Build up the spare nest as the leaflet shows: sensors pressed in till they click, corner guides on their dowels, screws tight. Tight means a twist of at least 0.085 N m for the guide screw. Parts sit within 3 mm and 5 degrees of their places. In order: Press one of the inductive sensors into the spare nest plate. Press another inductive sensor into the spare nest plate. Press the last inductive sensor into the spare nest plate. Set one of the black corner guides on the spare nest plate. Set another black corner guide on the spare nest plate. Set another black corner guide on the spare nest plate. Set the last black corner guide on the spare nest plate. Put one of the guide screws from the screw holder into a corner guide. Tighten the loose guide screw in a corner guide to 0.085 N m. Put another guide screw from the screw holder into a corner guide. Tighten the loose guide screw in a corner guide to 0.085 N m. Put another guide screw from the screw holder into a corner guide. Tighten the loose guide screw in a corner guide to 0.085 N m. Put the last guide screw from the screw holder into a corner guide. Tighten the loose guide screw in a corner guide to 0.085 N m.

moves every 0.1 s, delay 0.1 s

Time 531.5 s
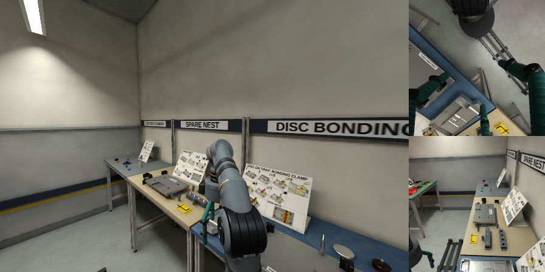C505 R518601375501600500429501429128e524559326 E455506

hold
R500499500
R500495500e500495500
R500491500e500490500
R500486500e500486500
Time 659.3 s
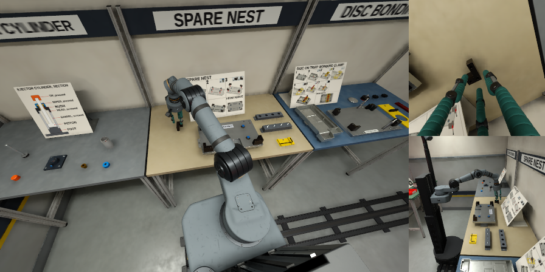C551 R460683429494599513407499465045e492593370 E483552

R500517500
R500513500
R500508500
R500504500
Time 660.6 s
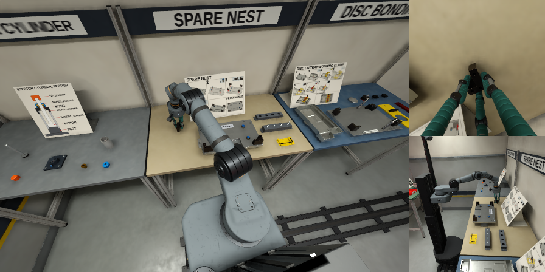C551 R462691425497600508406500465032e492596371 E483552

R506500488495500498500
R504500493497501498500
R503501496
hold
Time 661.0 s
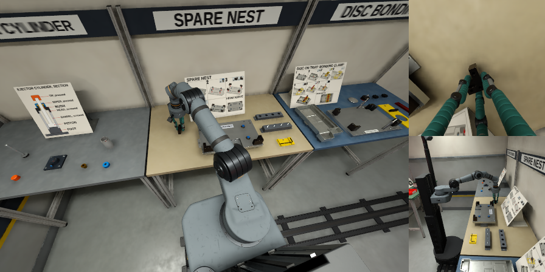C551 R464691420500600501406500466032e491596371 E483552

hold
hold
R500500500499500500490
R500500500499500500490
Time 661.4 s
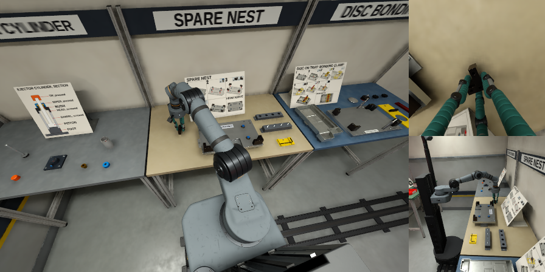C551 R464691419500600501406501466031e491596371 E483552

R500500500500499500490
R500500499500500500490
R500500499500500500475
R500500500
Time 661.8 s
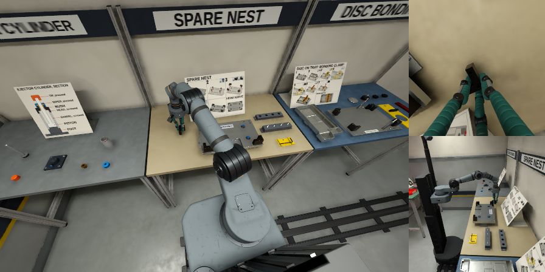C551 R464691419500600500406500466025e491596371 E483552

hold
hold
R500493500
R501484500
R507468501500503500500
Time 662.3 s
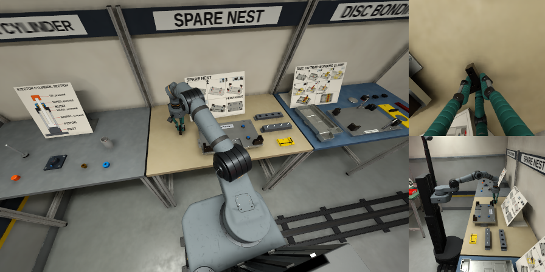C551 R465691419500600500406500466024e491596371 E483552

R517455501500506500500
R531448502500511500500
R544450502500516500500
R554460504499520500500
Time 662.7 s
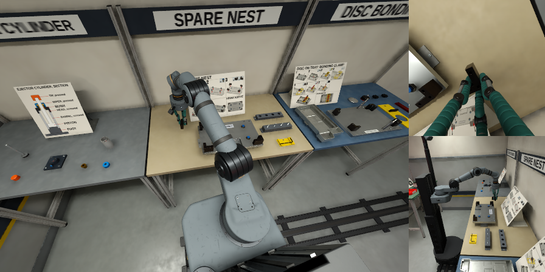C551 R472673420500600501403501474024e498583369 E483552

R561471504499522500500
R564484505499523500500
R564493505499523500500e542489501
R563498504499523500500e541493501
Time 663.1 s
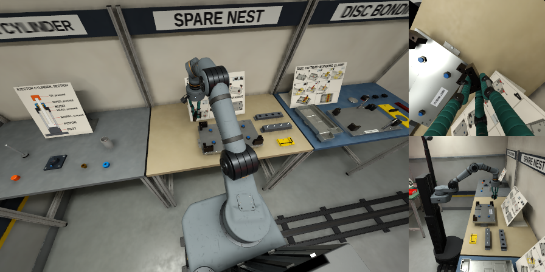C551 R497660422500600501400500506024e515571367 E483552

R563498504500523499500
R563498504500523499500
R562498504500522500500
R563498505500522500500
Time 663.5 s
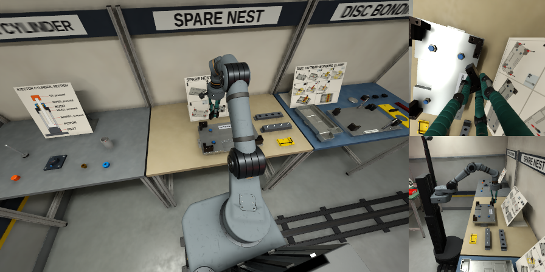C551 R524660423500600501408500540024e532568367 E483552

R564499505500523500500
R563499505500523500500
R562500505500522499500
R560505505500521499500
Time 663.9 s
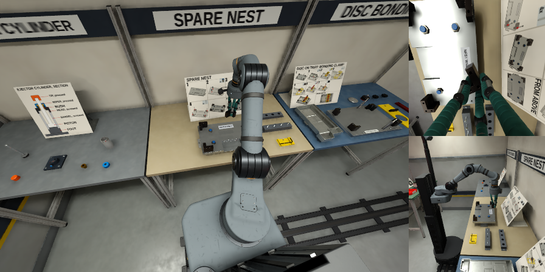C551 R552660425500600501428500569024e547570369 E483552

R557512504500521500500
R547521503501517500500
R535526503501512500500
R519521502500507499500
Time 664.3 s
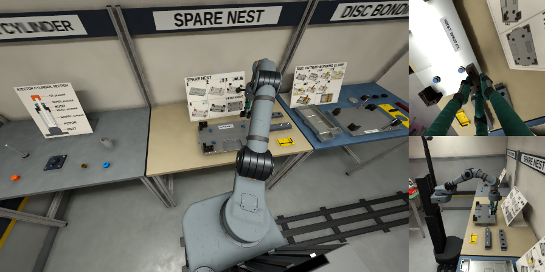C551 R574664427500600500450500586024e561578372 E483552

R508513501500503499500
R501505501
hold
hold
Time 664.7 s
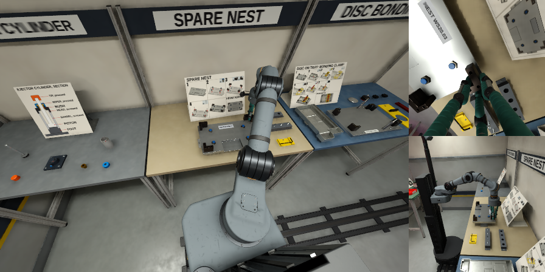C551 R582673428501600500458500591024e565583373 E483552

hold
R499499499500500501500
hold
hold
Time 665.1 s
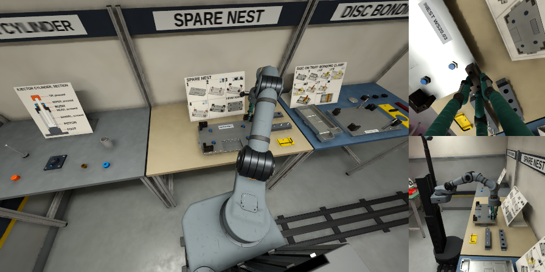C551 R582673428500600500458500591024e565583373 E483552

hold
R499500499
R499502499500499500500
R499503499500498500500
R499504500
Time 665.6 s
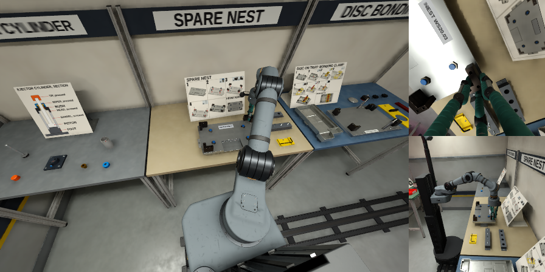C551 R582674427500600500457500590024e565583373 E483552

R500504500
R500504499
R500504499
R500504499
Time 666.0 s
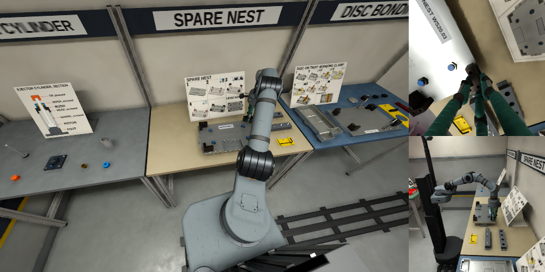C551 R582676427500600501456500590024e565584374 E483552

R500504499499500500500
R500504499
hold
hold
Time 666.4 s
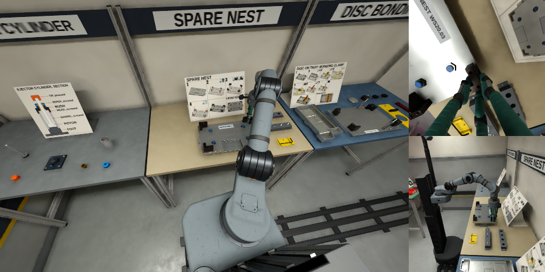C551 R582678428500600500456500590024e565585374 E483552

R500499500
hold
hold
hold
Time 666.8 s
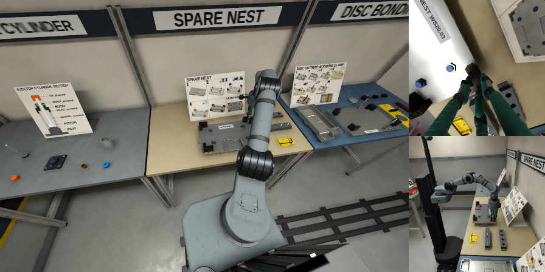C551 R582678428500600500456500590024e565585374 E483552

R500500500500500500521
hold
hold
hold
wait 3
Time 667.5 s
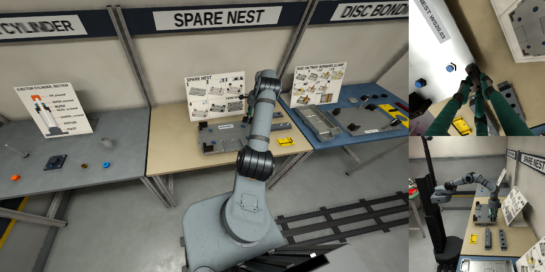C551 R582678428500600500456500590028e565585375 E483552

hold
hold
hold
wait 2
R500494500
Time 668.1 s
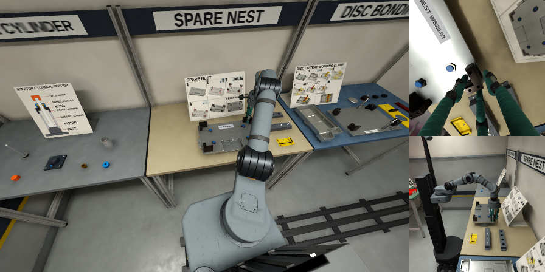C551 R582678428500600500456500590045e565585375 E483552

R500485499
R500472499
R500463499
R500467500
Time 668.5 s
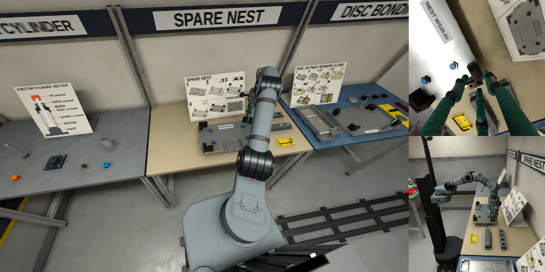C551 R582671428501600500456500590045e564582373 E483552

R500479500
R500491500
hold
hold
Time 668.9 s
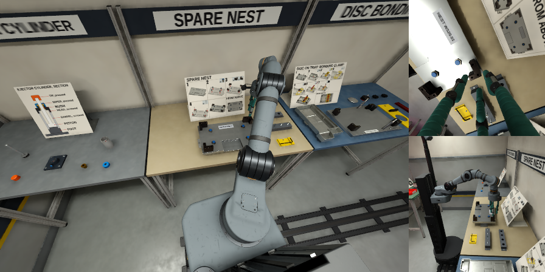C551 R582661428501600500456500590045e564579372 E483552

hold
hold
B500496497
B498485487
B496470475
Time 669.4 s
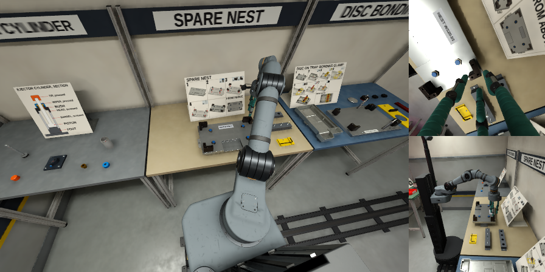C551 R582661428501600500456500590045e565580372 E483552

B496456464
B496448458
B497446457
B499451460
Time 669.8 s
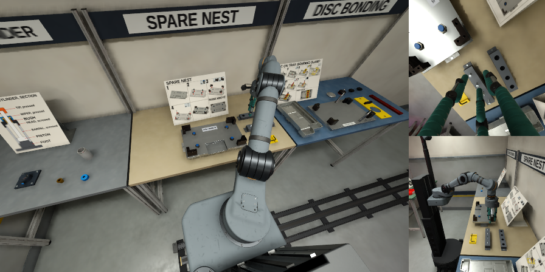C551 R582661428501600500456501590045e569580372 E483552

B500462468
B501477480
hold
hold
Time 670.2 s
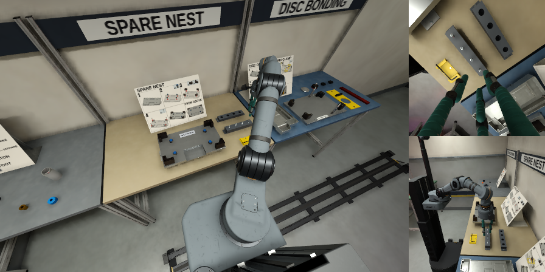C551 R581662427500600500456500590045e563580372 E483552

hold
hold
hold
hold
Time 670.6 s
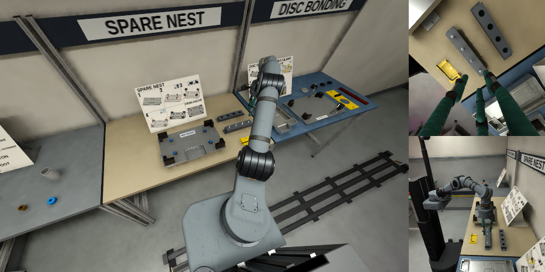C551 R582661428501600500456500590045e565580372 E483552

hold
R495493498500494500479
R490488497500487500500
R480491494500475500500
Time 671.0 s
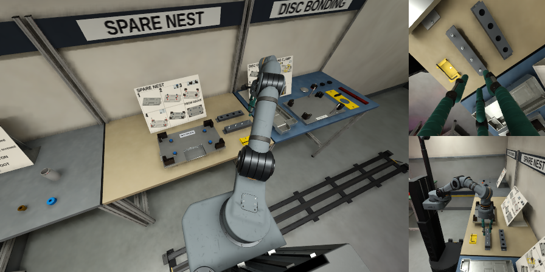C551 R581660427500600500453500588043e564579372 E483552

R470496491500463500500
R463500489500454500500
R459505488500449500500
R459516488500448500500
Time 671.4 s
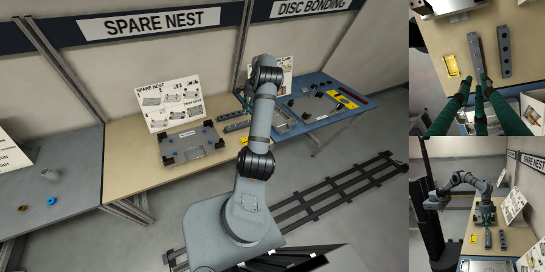C551 R569658424501600500415500553024e557570368 E483552

R460526488499450500500
R467533490499458500500
R475535492500468500500
R486527495500481501500
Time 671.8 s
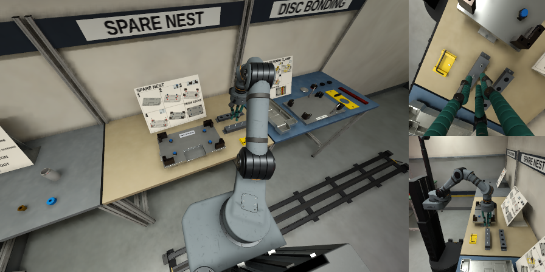C551 R552668419501600500402501482024e549568367 E483552

R494516498500491501500
R498507499
hold
hold
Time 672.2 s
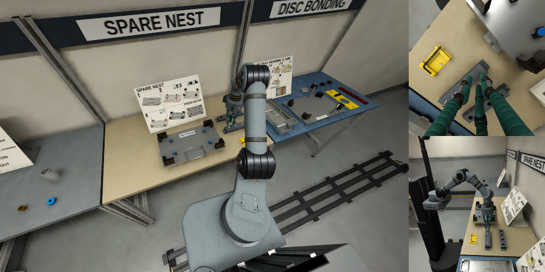C551 R548676418501600500407501464024e547570368 E483552

R501500500500500500500
hold
hold
hold
R499502500
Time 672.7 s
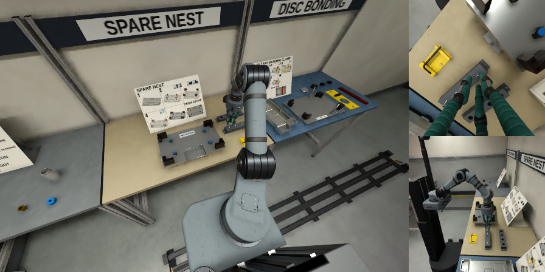C551 R548677418501600500407501464024e547570368 E483552

R498505500
R498509499
R498511499
R499510500
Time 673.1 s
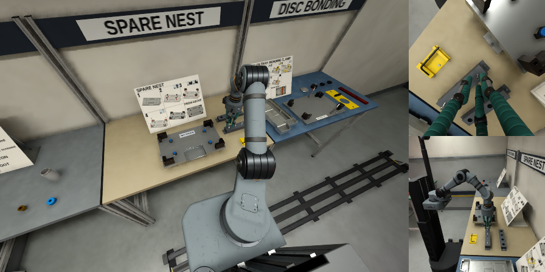C551 R548679417501600500407501464024e547571369 E483552

R499507500
hold
hold
hold
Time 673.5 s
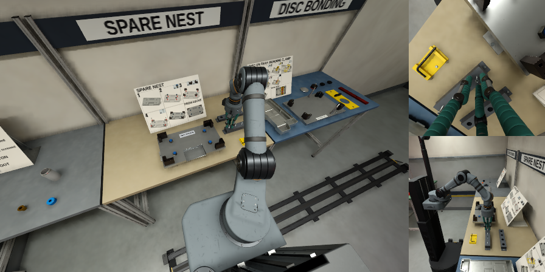C551 R547682417501600500407501464024e546573370 E483552

R501500500500499500476
hold
R500500500
hold
hold
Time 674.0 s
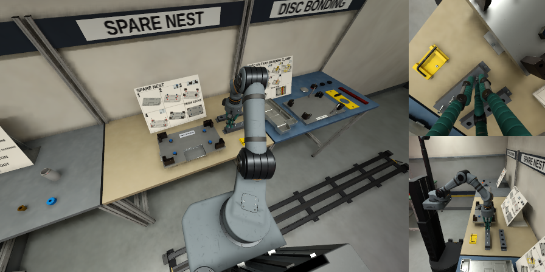C551 R547682417501600500407501463012e546573370 E483552

hold
hold
hold
hold
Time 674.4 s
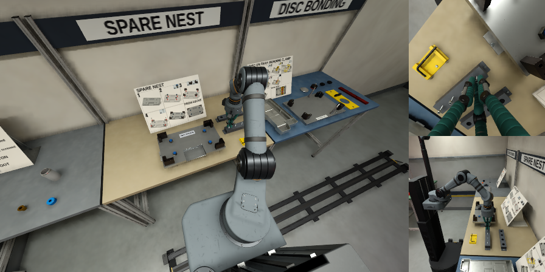C551 R547682417501600500407501463009e546573370 E483552

hold
R500492500
R500482500
R499468500500499500500
R497456500500496500500
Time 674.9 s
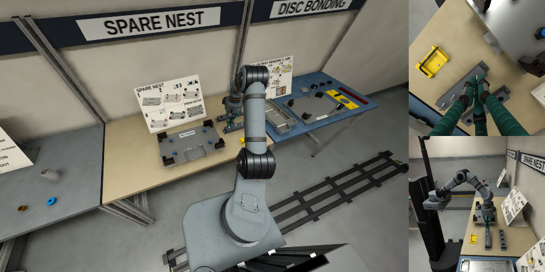C551 R547678417501600500407501463009e546571369 E483552

R492451501499486500500
R486454501499475500500
R479466502499463500500
R474480502499453500500
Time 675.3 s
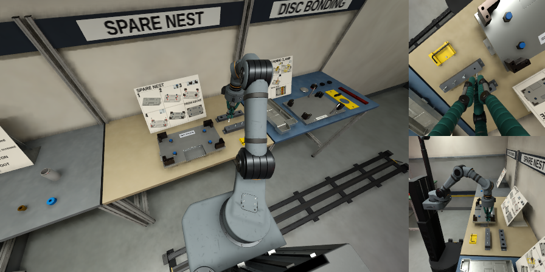C551 R544658418500600501417501445009e545563363 E483552

R471492503500448500500
R471498504500447500500
R471500503500446500500
R471500503500446500500
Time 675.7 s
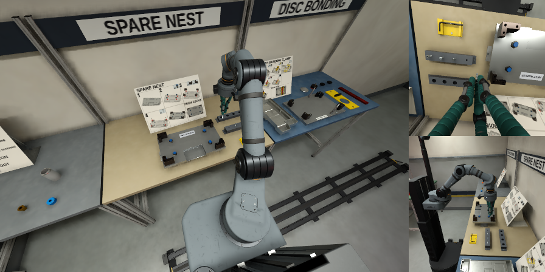C551 R533653419500600500477500403009e539564363 E483552

R472500503500448500500
R473501503500450500500
R478504502500458500500
R483506502501468501500
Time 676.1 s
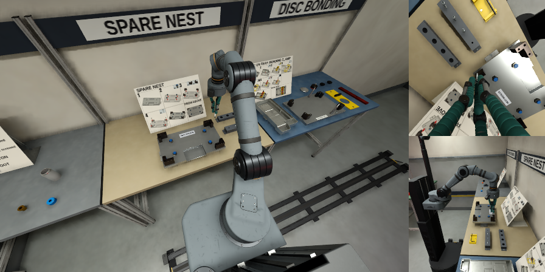C551 R522653420501600500545500411009e532566365 E483552

R490509502501481501500
R496510500500491500500
R498507500
hold
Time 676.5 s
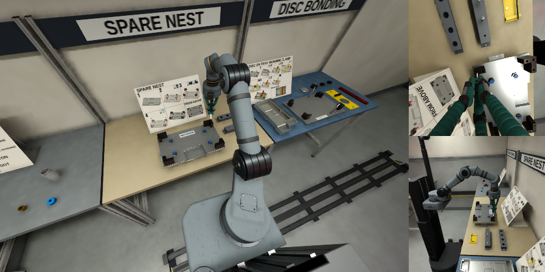C551 R515657421501600500578500437009e529569366 E483552

hold
hold
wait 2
R500502500
R499505500
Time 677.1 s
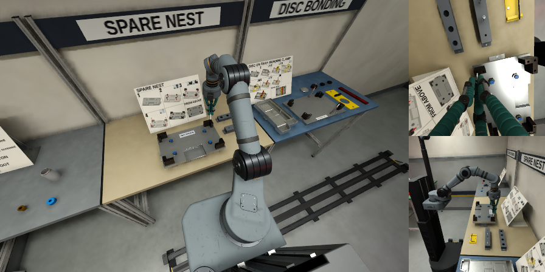C551 R515657421501600500578500437009e529569366 E483552

R499506500
R500506500
R500506500
R500505500
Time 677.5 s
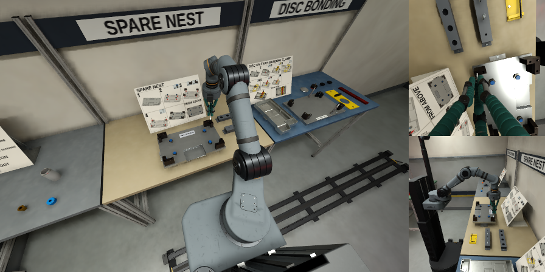C551 R515659421501600500578500437009e529570366 E483552

R500505500
R500505500
hold
hold
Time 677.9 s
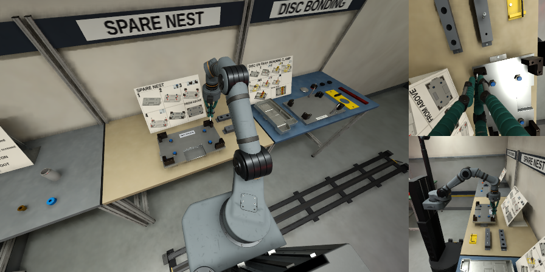C551 R515662421501600500578500437009e529570367 E483552

hold
R500504500500495500500
R501508500500491500500
R501512500500487500500
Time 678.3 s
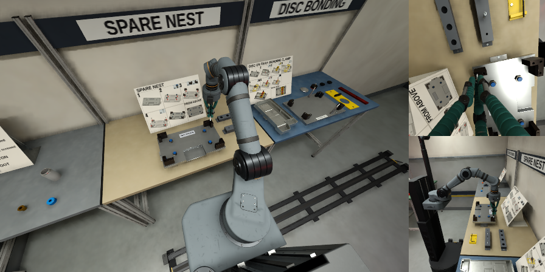C551 R515662421501600500578500438009e529571367 E483552

R500514500500485500500
R500514500500487500500
R500511500500489500500
R500507499500492500500e503505500
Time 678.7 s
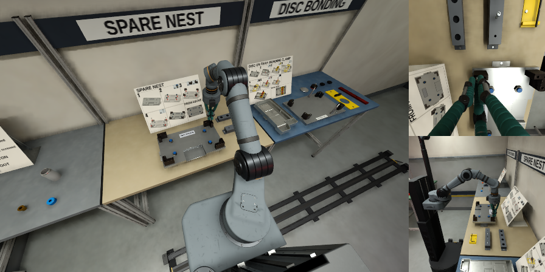C551 R515668421501600500590499457009e529573368 E483552

R500504500501500500500
R500502500501523500500
R500502500500546500500
R500502500499556501500
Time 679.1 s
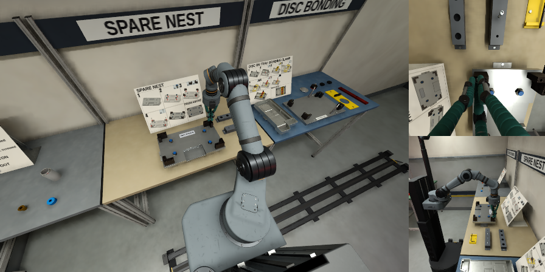C551 R515670421501600501587500450009e529574369 E483552

R500502500499558501500
R500502500500559500500
R500502500500559500500
R500502500499559500500
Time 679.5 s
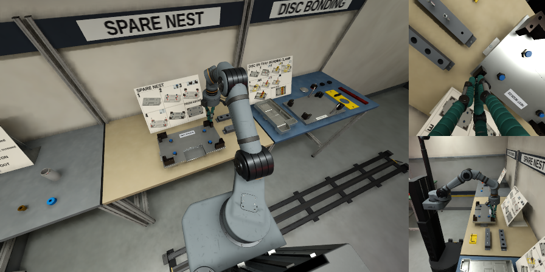C551 R515670421500600501519501402009e528573369 E483552

R501502500499559500500
R500502500500559500500
R501502500500559500500
R501502500500559500500
